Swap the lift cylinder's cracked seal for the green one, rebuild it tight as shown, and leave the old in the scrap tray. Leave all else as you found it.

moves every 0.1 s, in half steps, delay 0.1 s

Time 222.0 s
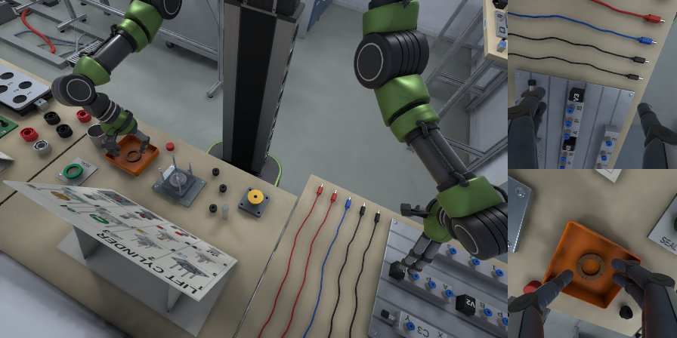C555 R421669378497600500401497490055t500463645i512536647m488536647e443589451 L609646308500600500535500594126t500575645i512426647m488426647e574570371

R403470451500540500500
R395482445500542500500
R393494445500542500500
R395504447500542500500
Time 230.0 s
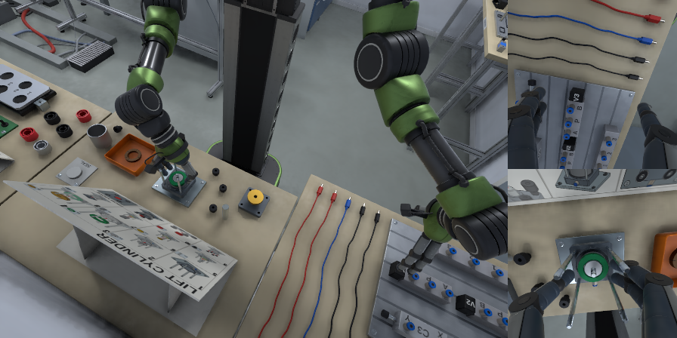C555 R462663355498600501411498545052t500465645i512534647m488535646e449589448 L609646308500600500535500594126t500575645i512426647m488426647e573570371

R502424502
R518434500
R542446495
R574464487
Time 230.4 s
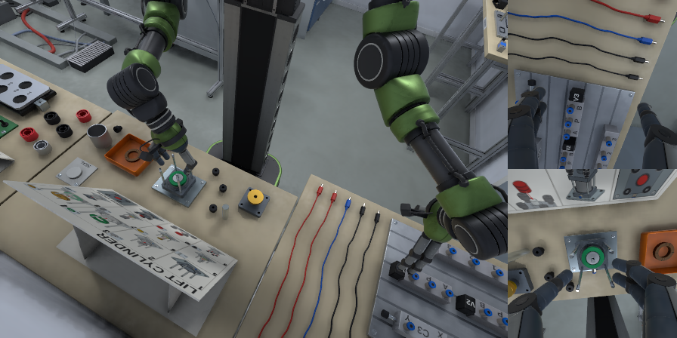C555 R463650355498600500411498545056t500463645i512536647m488536646e449589449 L609646308500600500535500594126t500575645i512426647m488426647e574570371

R600480481
R618496479
R626506478
R626516478
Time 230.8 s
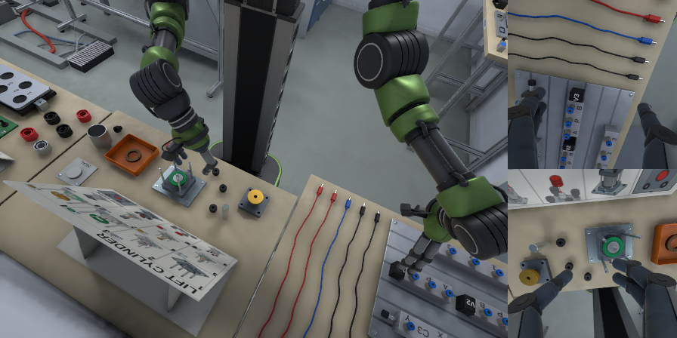C555 R478646352497600501411497545056t500463645i512536647m488536646e452589445 L609646308500600500535500594126t500575645i512426647m488426647e573570371

R626524478
R622532479
R620540479
R610550481
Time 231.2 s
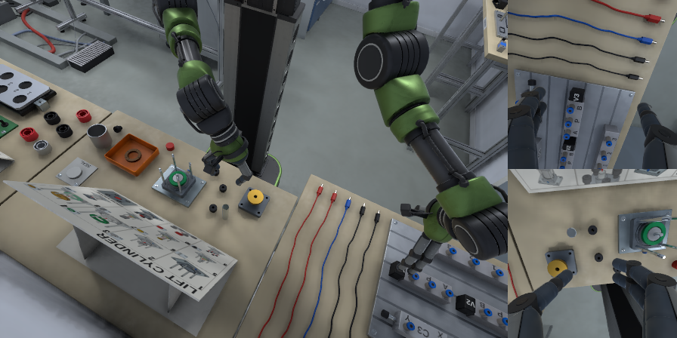C555 R500650347497600501411497545056t500463645i512537647m488536646e459586437 L609646308500600500535500594126t500575645i512426647m488426647e573570371

R596558483
R564558491
R534550496
R510532500
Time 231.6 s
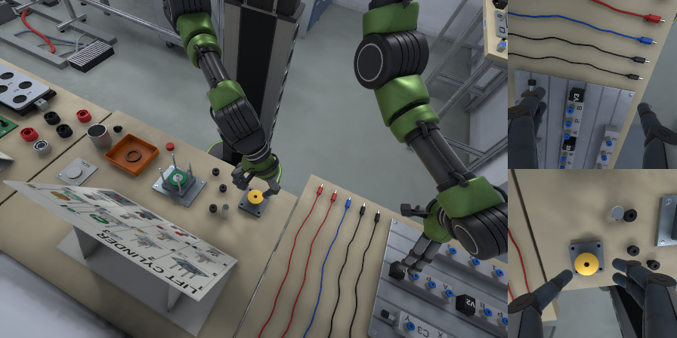C555 R518659344497600501411497545056t500463645i512537647m488536646e467581427 L609646308500600500535500594126t500575645i512426647m488426647e573571371

R502514502
hold
hold
hold
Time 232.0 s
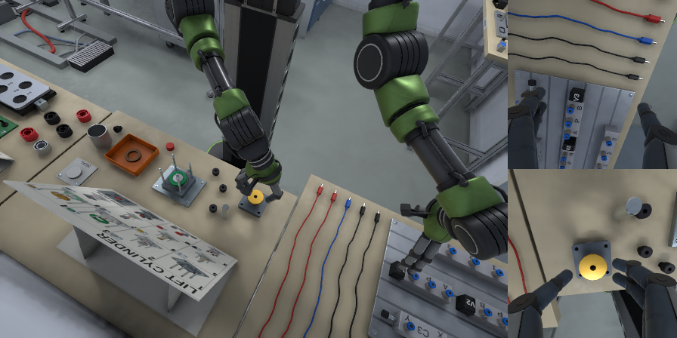C555 R519663344498600501411497545056t500463645i512537647m488536646e468580426 L609646308500600500535500594126t500575645i512426647m488426647e573571371

hold
R498506502502498500500
R498514502
R498524502
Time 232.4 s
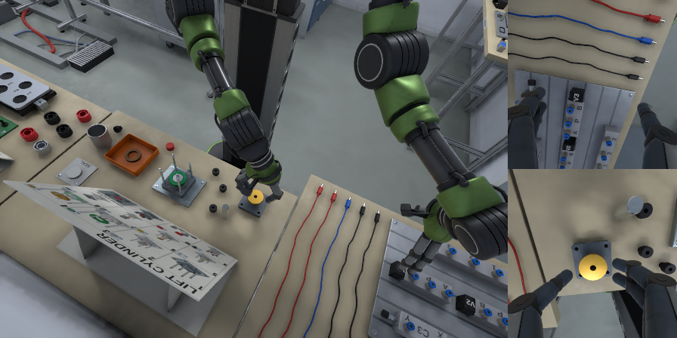C555 R519664344498600501410497544056t500463645i512537647m488536646e469580425 L609646308500600500535500594126t500575645i512426647m488426647e573571371

R500528502
R500520502
hold
hold
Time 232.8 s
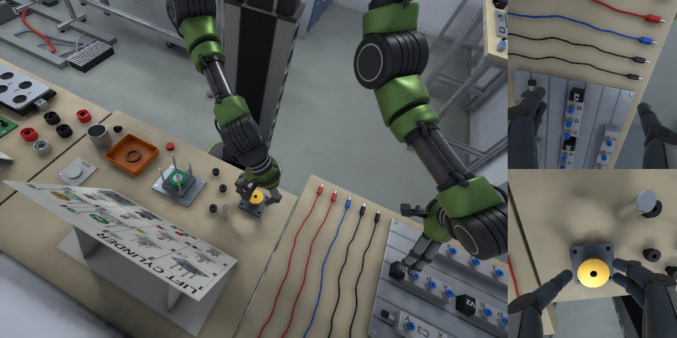C555 R519668344498600502410497544056t500463645i512537647m488536646e470579423 L609646308500600500535500594126t500575645i512426647m488426647e573571371

hold
R498500504t500504500i500496500m500496500
Rt500512500i500488500m500488500
Ri500488500m500488500
Rt500502500i500498500m500498500
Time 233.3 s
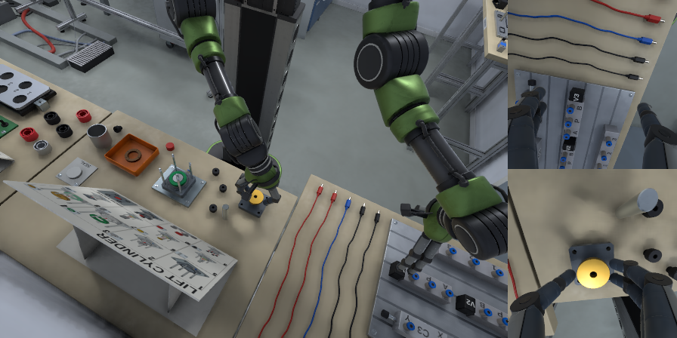C555 R519669344498600502410497544043t500470645i512530647m488530647e470579423 L609646308500600500535500594126t500575645i512426647m488426647e573571371

Rt500504499i500498499m500497499
Rt500509497i500494498m500493498
Rt500510497i500493498m500492498
R498496502t500511497i500492498m500491498
R498488504t500510498
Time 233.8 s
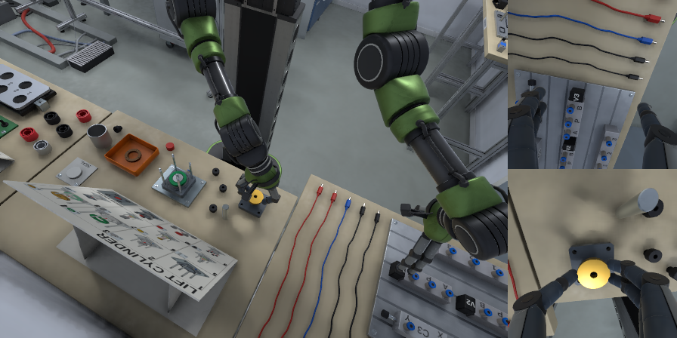C555 R519669344498600502410497544040t500472644i512528646m488529646e470579423 L609646308500600500535500594126t500575645i512426647m488426647e573571371

R496478504
R486456506
R470436508
R444424513
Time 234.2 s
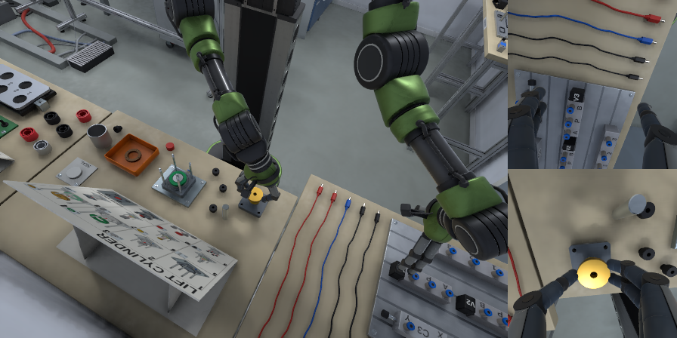C555 R518664344498600502410497544040t500472645i512528646m488529646e469580425 L609646308500600500535500594126t500575645i512426647m488426647e573571371

R418426519
R400436523
R390446525
R386456525
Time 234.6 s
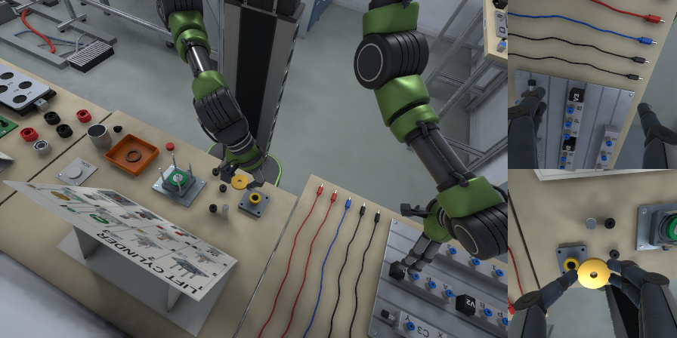C555 R504653347498600501410498544040t500472645i512528646m488529646e461585434 L609646308500600500535500594126t500575645i512426647m488426647e573571371

R384462525
R382470525
R380476527
R380484527500502502500
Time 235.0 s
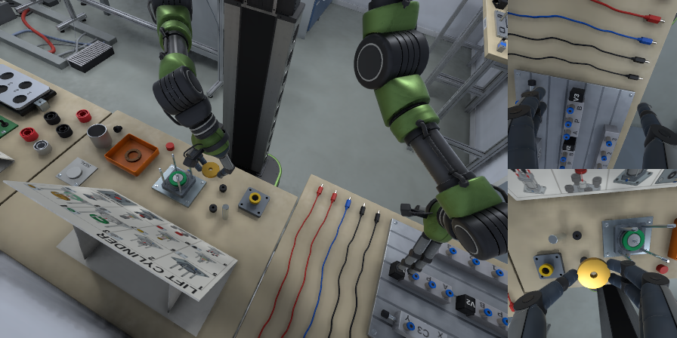C555 R484646351498600501410498544039t500472645i512528646m488529646e454588442 L609646308500600500535500594126t500575645i512426647m488426647e573570371

R384492527
R404504521
R428518517
R458544509
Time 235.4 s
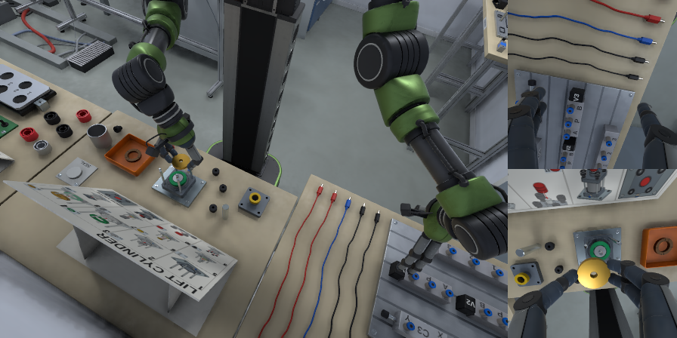C555 R466646354498600501411498545039t500472645i512528646m488529646e450589448 L609646308500600500535500594126t500575645i512426647m488426647e573570371

R480566506
R494572504
R498564504
R500540504
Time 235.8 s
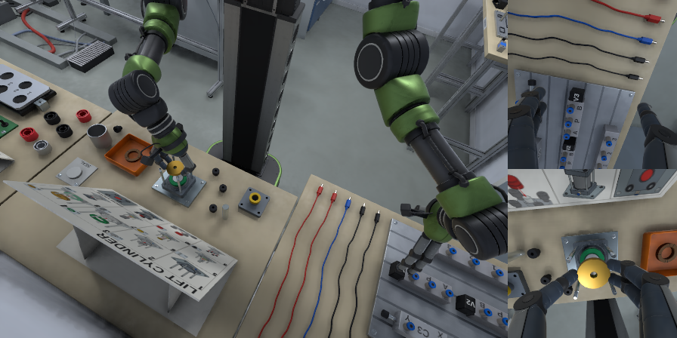C555 R462656355497600502411497545039t500472645i512528646m488529646e449589448 L609646308500600500535500594126t500575645i512426647m488426647e574570371

hold
R500504502
hold
hold
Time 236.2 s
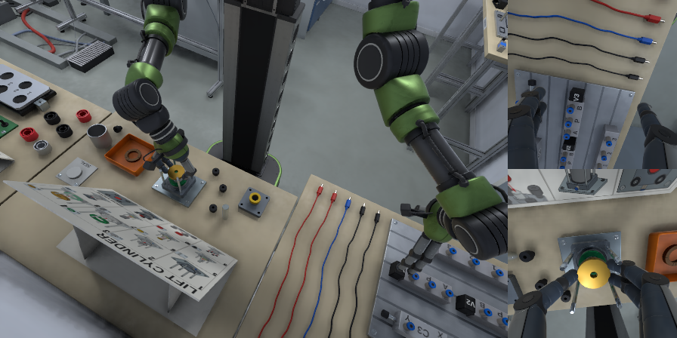C555 R462660355497600502411497545039t500472645i512528646m488529646e449589448 L609646308500600500535500594126t500575645i512426647m488426647e573570371

hold
R500500502
R500502500
R500506500
R500510502
R498516502
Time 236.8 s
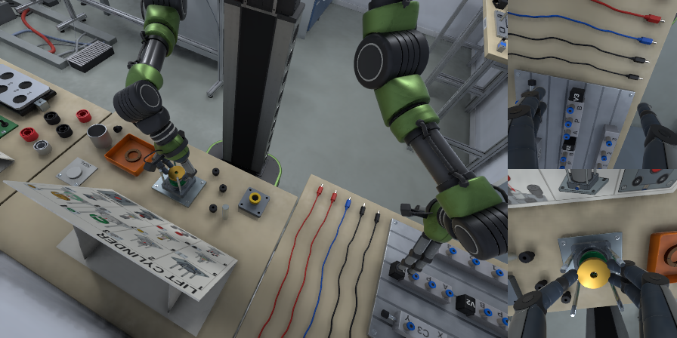C555 R462661355497600502411497545039t500472645i512528646m488529646e449589448 L609646308500600500535500594126t500575645i512426647m488426647e573570371

R498520502
R498522502
R500522504
R500514504
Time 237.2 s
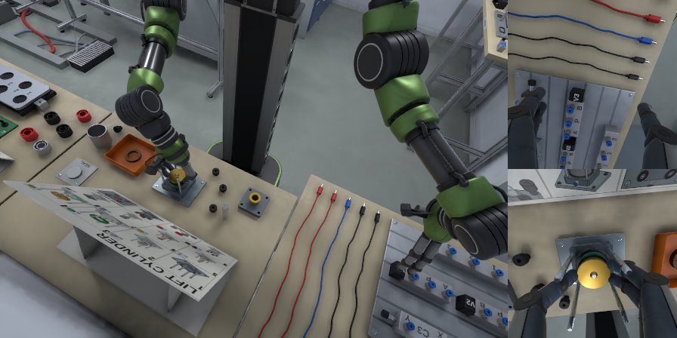C555 R462665355497600502411497545039t500472645i512528646m488529646e449589447 L609646308500600500535500594126t500575645i512426647m488426647e573570371

hold
R498500502
hold
hold
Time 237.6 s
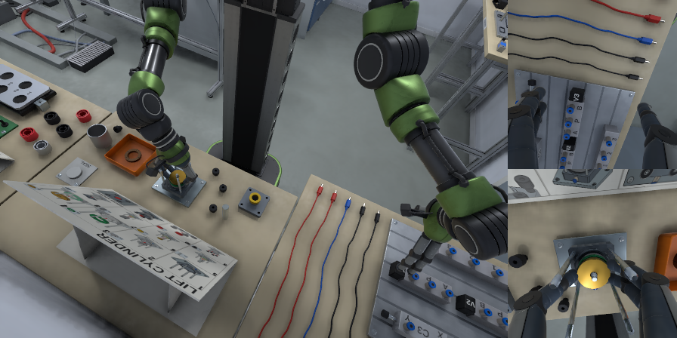C555 R462666355497600501411497545039t500472645i512528646m488529646e449589446 L609646308500600500535500594126t500575645i512426647m488426647e573570371

Rt500505499i500496499m500495499
Rt500501500i500499500m500499500
R500496502t500499500i500502500m500502500
R500492502t500497500i500503500m500503500
R500478502t500496500i500504500m500504500
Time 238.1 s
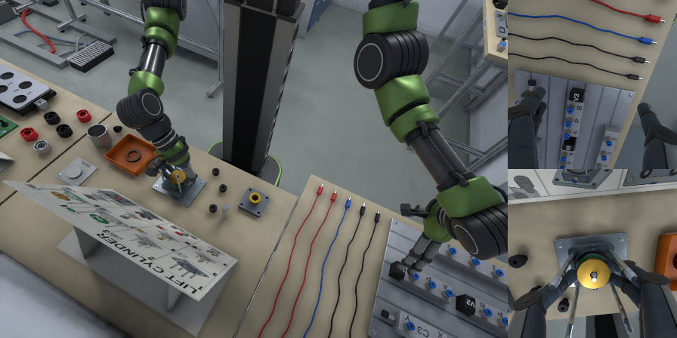C555 R462666355497600501411497545042t500471645i512529646m488530647e449589446 L609646308500600500535500594126t500575645i512426647m488426647e573570371

R498462504t500494500i500505500m500505500
R498446504
R498436504m500502500
R500430502
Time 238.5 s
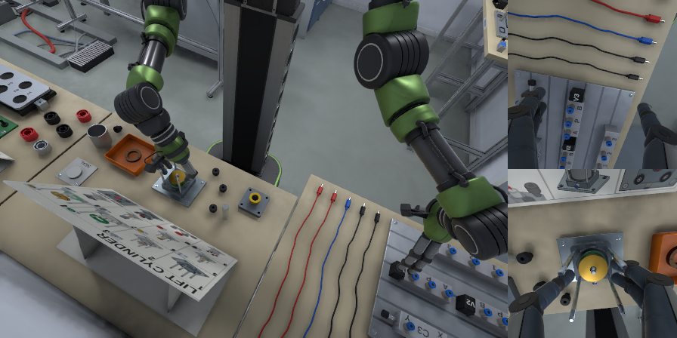C555 R462661355497600501411497545052t500465645i512534646m488535647e449589448 L609646308500600500535500594126t500575645i512426647m488426647e573570371

R502430500
R514440492
R530452480502500502500
R558468465504500504500
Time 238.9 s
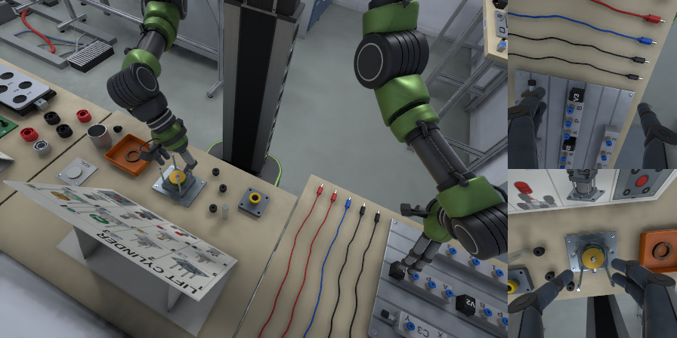C555 R463650355497600501411497545054t500464645i512535646m488535647e449589449 L609646308500600500535500594126t500575645i512426647m488426647e574570371

R581482449504500506500
R595494441504500506500
R601504437502500506500
R601514437502500506500
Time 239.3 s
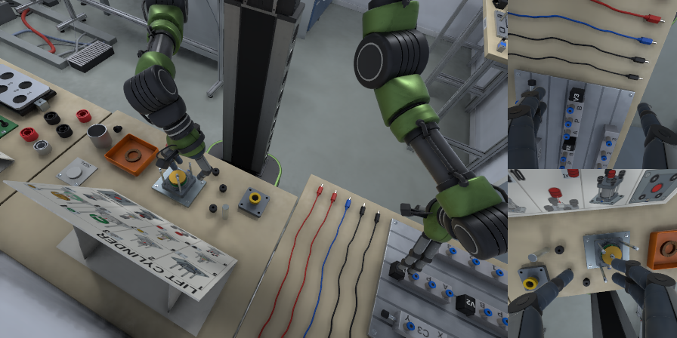C555 R475646347494600504411493545054t500464645i512535646m488535647e453587439 L609646308500600500535500594126t500575645i512426647m488426647e573570371

R599524439
R591534445500500504500
R579544453500500504500
R554546469
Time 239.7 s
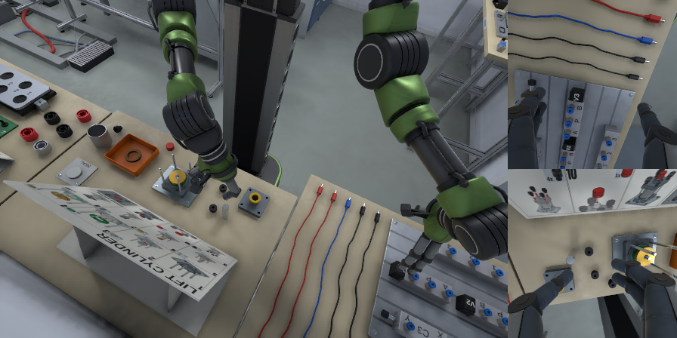C555 R492650336490599505411489545054t500464645i512535646m488535647e460581424 L609646308500600500535500594126t500575645i512426647m488426647e573571371

R530542484500500502500
R510528496
hold
hold
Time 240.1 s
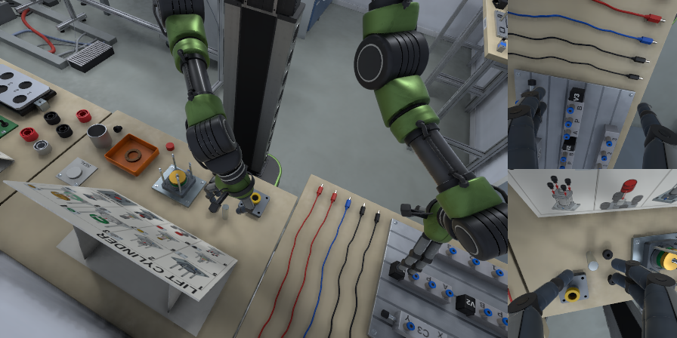C555 R499657331488599506411487545054t500464645i512535646m488535647e465576415 L609646308500600500535500594126t500575645i512426647m488426647e573571371

hold
hold
hold
R498504500t500508500i500492500m500492500
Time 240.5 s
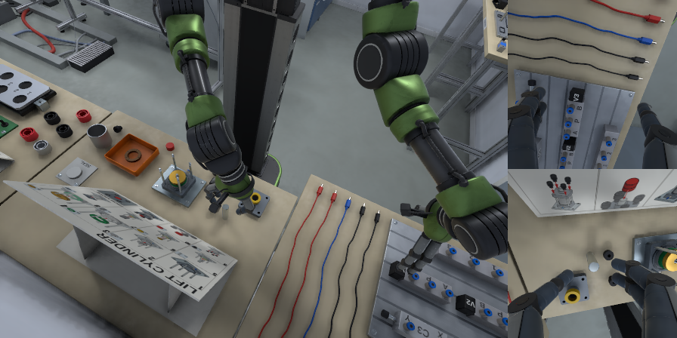C555 R499658331489599506411487545054t500464645i512535646m488535647e465576415 L609646308500600500535500594126t500575645i512426647m488426647e573571371

R496512500t500511500i500488500m500488500
R494520500t500511500i500488500m500488500
R496524502t500501500i500499500m500499500
R498526502500498500500t500504499i500497499m500497499
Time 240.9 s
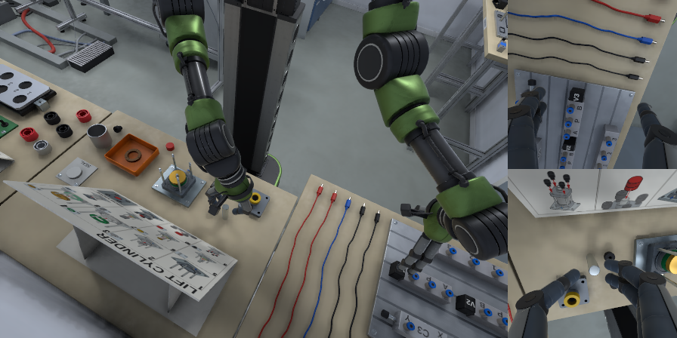C555 R499660331489599506411487545032t500475645i512524646m488524647e465575414 L609646308500600500535500594126t500575645i512426647m488426647e573571371

R500526502t500504500i500496500m500495500
R500520504t500504500i500496500m500495500
Rt500500501i500500501m500500501
Rt500503499i500497499m500497499
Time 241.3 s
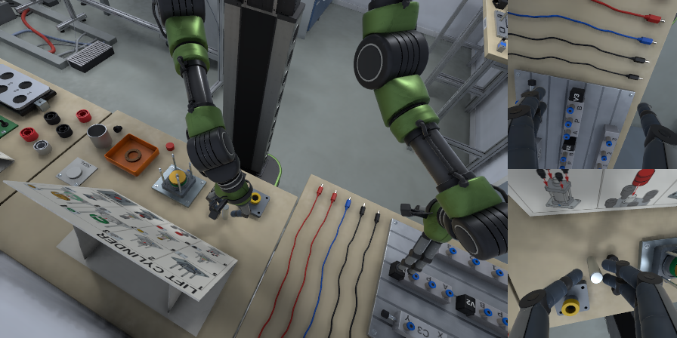C555 R499665331488599506411487544026t500478645i512522646m488521647e466573412 L609646308500600500535500594126t500575645i512426647m488426647e573571371

R498498504t500501500i500498500m500499500
Rt500503499i500497499m500497499
Rt500506499i500495499m500494499
Rt500503501i500496501m500496501
R498500504t500502501i500497501m500497501
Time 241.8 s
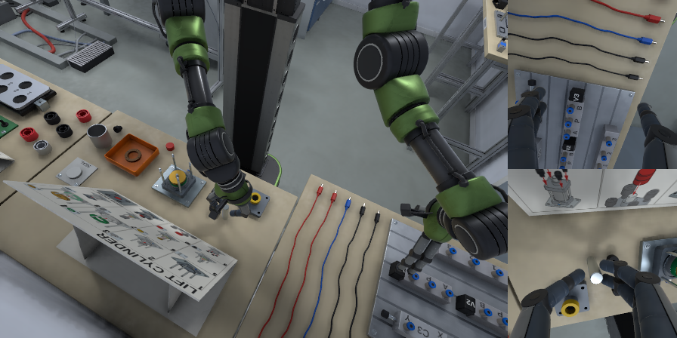C555 R499665331488599506411487544018t500482644i512518646m488517646e466573411 L609646308500600500535500594126t500575645i512426647m488426647e573571371

Rt500502501i500497501m500496501
Rt500504501i500495500m500494500
Rt500504500i500495500m500494499
Rt500505500i500495500m500498499
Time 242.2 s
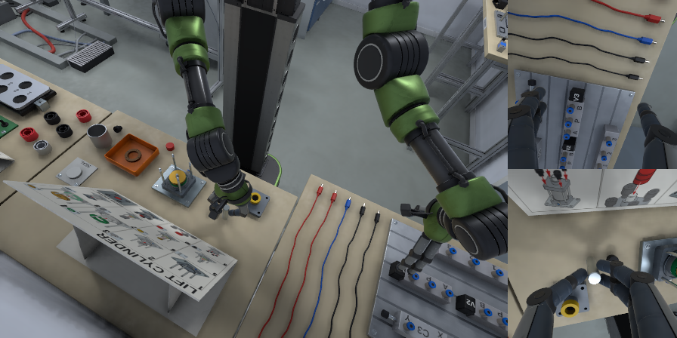C555 R499665331488599506411487544012t500485646i512513647m488513647e466573412 L609646308500600500535500594126t500575645i512426647m488426647e573571371

Rt500500499i500495500
R498496504t500502499i500499499m500498499
R498486504t500506498i500496498m500493498
R496466506t500512496i500494497m500490497
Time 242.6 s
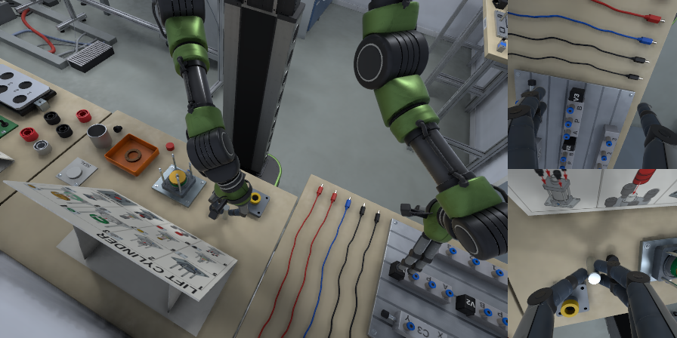C555 R499665331488599506411487544010t500485646i512511647m488513647e466573412 L609646308500600500535500594126t500575645i512426647m488426647e573571371

R486438512t500512495i500492497m500490496
R468414524m500489496
R448400537t500512495i500491496
R429398549m500488495
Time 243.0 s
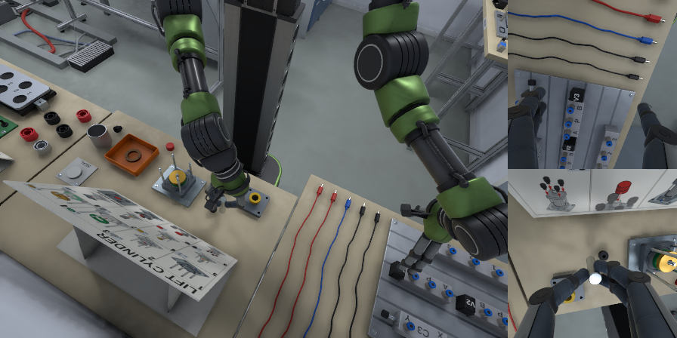C555 R496655333489599505411487544007t500487645i512510646m488513647e463577418 L609646308500600500535500594126t500575645i512426647m488426647e573571371

R413408559
R403422565
R397442569
R393462573502502502500
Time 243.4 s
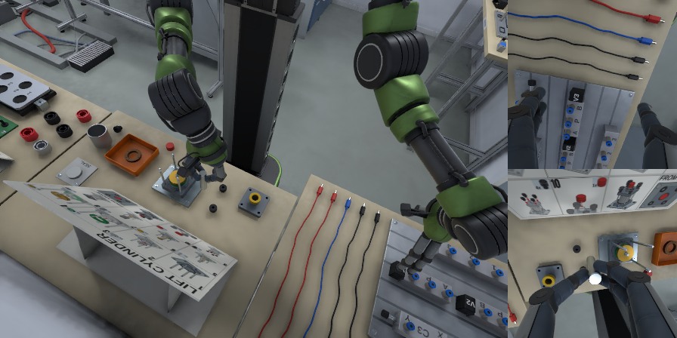C555 R481639342489599505411488544007t500487645i512510646m488513647e456584431 L609646308500600500535500594126t500575645i512426647m488426647e573571371

R399494567
R417530557
R442554539
R468560524
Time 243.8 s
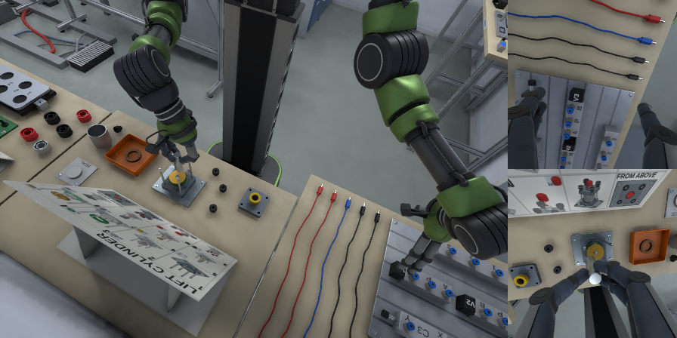C555 R466640353489599506411487545007t500487645i512510646m488513647e451588443 L609646308500600500535500594126t500575645i512426647m488426647e573570371

R486546510
R496526504
R498510502
hold
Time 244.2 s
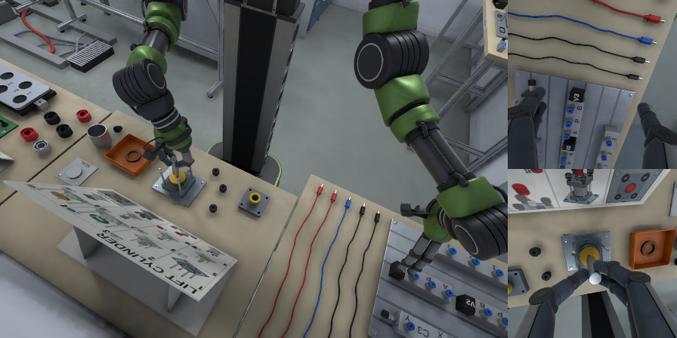C555 R463647355488599506411487544007t500487645i512510646m488513647e450589446 L609646308500600500535500594126t500575645i512426647m488426647e574570371

hold
hold
R498500504500500498500
R498504504502500496500
R498508504
